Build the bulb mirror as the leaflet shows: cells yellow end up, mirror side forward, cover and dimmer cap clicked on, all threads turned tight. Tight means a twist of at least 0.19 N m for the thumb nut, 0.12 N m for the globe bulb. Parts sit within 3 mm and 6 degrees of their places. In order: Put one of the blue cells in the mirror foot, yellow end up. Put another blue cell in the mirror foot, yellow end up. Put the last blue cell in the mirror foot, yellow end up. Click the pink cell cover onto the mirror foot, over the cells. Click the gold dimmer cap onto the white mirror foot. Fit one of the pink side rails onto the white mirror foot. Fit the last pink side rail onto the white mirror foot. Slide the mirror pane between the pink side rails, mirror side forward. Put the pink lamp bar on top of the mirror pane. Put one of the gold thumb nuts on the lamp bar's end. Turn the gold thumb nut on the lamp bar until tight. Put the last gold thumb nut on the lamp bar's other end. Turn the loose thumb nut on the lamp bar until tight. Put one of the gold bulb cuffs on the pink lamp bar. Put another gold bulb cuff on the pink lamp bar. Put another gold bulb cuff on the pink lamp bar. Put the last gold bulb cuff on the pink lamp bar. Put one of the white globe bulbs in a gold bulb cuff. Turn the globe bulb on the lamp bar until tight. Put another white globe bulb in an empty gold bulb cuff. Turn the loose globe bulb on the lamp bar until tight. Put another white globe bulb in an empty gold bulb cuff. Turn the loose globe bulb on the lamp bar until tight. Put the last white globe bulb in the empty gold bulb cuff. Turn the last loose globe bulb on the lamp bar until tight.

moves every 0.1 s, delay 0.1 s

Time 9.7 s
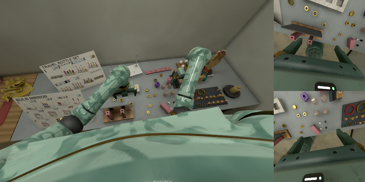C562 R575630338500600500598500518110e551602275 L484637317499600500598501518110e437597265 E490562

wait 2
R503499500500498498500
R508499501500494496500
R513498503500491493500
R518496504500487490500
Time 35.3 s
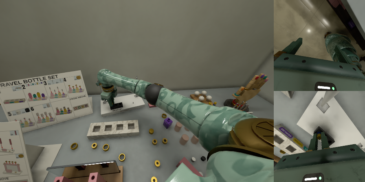C538 R462616367500600500531500595017e523562328 L393623210500600500583500556110e399556138 E465538

hold
R500499500
R500492500
R501483500
R509476501
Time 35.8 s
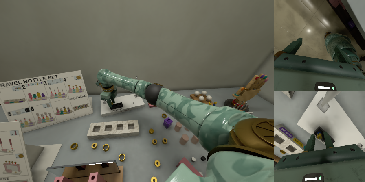C538 R462615366500600500531500595030e523562328 L393623210500600500583500556110e399556138 E465538

R518473502
R533480504
R547490505
R555497506
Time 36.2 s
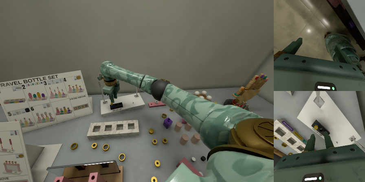C538 R470605368500600501531499595030e533559333 L393624210500600500583500556110e399556138 E465538

R556498507
R556498507
R555498507
R556498507
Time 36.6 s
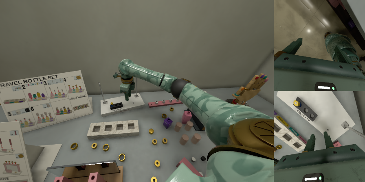C538 R493604370500600501531499595030e556560335 L393623210500600500583500556110e399556138 E465538

R556498507
R556498507
R556498507
R555498507
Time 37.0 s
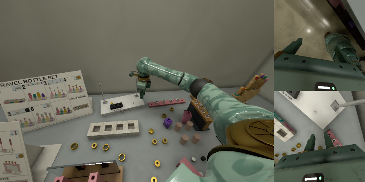C538 R517603373500600501531499595030e576558332 L393623210500600500583500556110e399556138 E465538

R555497507499500500500
R555497507
R555498507
R555498507
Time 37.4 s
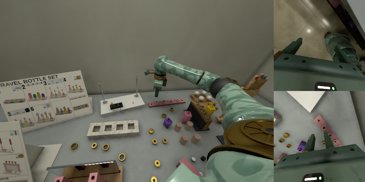C538 R541602376499600500531500595030e593554326 L393623210500600500583500556110e399556138 E465538

R555497507
R555497507500500499500
R555497507
R555499506
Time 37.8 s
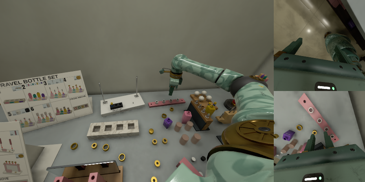C538 R565601379500600500531500595030e605548318 L393623210500600500583500556110e399556138 E465538

R555500504
R555502502
R555504499
R555508495
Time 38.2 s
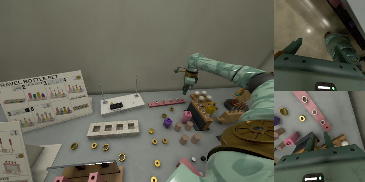C538 R589601381500600500531500595030e612541312 L393623210500600500583500556110e399556138 E465538

R554510491
R553511489
R552512489
R550512489
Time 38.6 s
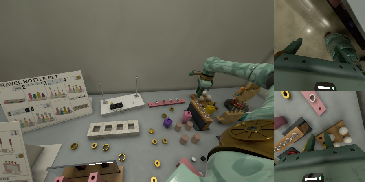C538 R612605377500600500531500595030e616534307 L393623210500600500583500556110e399556138 E465538

R546511490
R535508492500500499500
R523506495
R512503497
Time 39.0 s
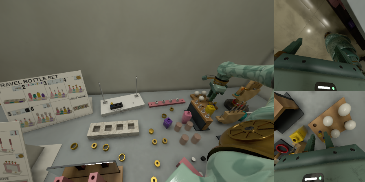C538 R631610373499600500531500595030e617533305 L393623210500600500583500556110e399556138 E465538

hold
hold
hold
hold
R500507499
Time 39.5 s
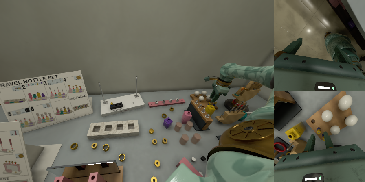C538 R634611372500600500531500595030e617534306 L393623210500600500583500556110e399556138 E465538

R500514498
R500518497
R500517498
R500515499
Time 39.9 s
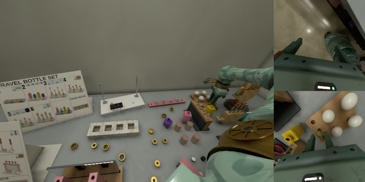C538 R634616372500600500531500595030e616535306 L393623210500600500583500556110e399556138 E465538

R500512500
R500507500
hold
hold
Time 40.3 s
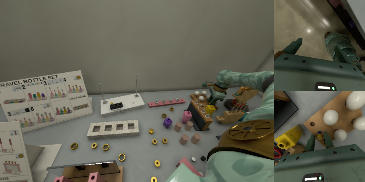C538 R634622372500600500531500595030e615538307 L393623210500600500583500556110e399556138 E465538

hold
hold
R500499500500500500470
hold
hold
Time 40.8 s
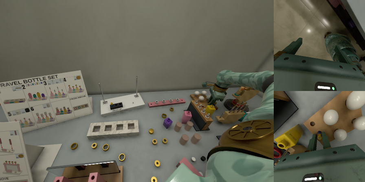C538 R634621372500600500531500595013e615538307 L393623210500600500583500556110e399556138 E465538

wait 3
R500498500
R500491500
R499482500
R493473501
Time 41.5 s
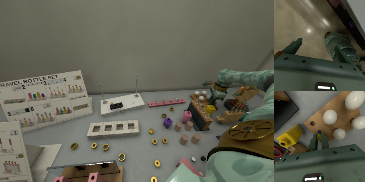C538 R634619372500600500531500595013e616537307 L393623210500600500583500556110e399556138 E465538

R485469502
R469475506500499500500
R455483509500498501500
R449487511499498501500
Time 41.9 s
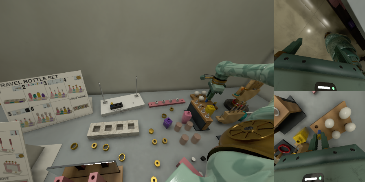C538 R624608374501600501530499595013e617531305 L393623210500600500583500556110e399556139 E465538

R448487511499497501500
R448487510500497500500
R448487510500498500500
R447488509500498501500
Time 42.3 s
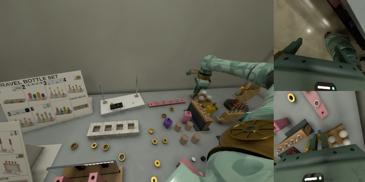C538 R602602378501600500526500597013e615535308 L393623210500600500583500556110e399556138 E465538

R447491507500497501500
R447493505
R446494503500498500500
R445496501500497500500
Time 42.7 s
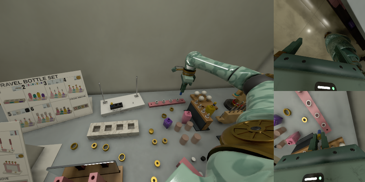C538 R579598381500600500523500597013e609544314 L393623210500600500583500556110e399556138 E465538

R446498500500497500500
R447499499500498500500
R446500498500498500500
R446500498500497501500
